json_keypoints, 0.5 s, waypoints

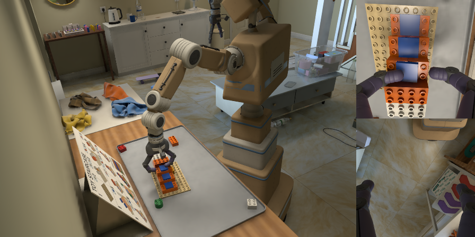R 348 -215 352, 0 0 -100, 0 100 0, 126, tips 0 -74 146, 0 74 147. L 95 711 70, 0 0 -100, 53 85 -1, 35, tips 0 27 130, 0 -24 127. Base. Camera -530 1361 814, 54 -68 -50, -81 -58 -8
{"right": {"points": [348.3, -214.9, 471.8, 348.2, -287.7, 351.7, 348.3, -141.6, 351.9], "thumb": [0.0, -74.4, 146.1], "index": [0.0, 73.7, 146.7]}, "left": {"points": [95.8, 711.7, 189.7, 109.6, 734.3, 69.6, 80.8, 688.0, 69.9], "thumb": [0.0, 27.0, 130.1], "index": [0.0, -24.2, 127.4]}, "base": [0.0, 0.0, 0.000]}

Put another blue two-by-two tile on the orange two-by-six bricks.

{"right": {"points": [348.8, -213.1, 471.9, 348.7, -286.1, 351.8, 348.8, -140.0, 351.9]}, "left": {"points": [96.6, 713.3, 198.5, 112.2, 738.1, 78.5, 81.3, 688.6, 78.5], "thumb": [0.0, 26.9, 130.1], "index": [0.0, -28.5, 134.2]}, "base": [0.6, -0.2, 0.000]}
